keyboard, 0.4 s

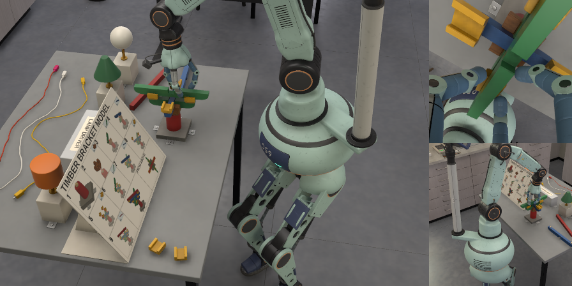R -107 1049 1388, 15 98 -12, 17 9 98, 39, tips 0 -27 146, 24 14 147, -24 14 147. Base. Camera 1225, 0 68 73, 100 1 0

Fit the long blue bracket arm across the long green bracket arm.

> d9 r31 w19 k1 q8 j1 z7 thumb 0 -4 0 index 3 2 0 middle -3 2 0
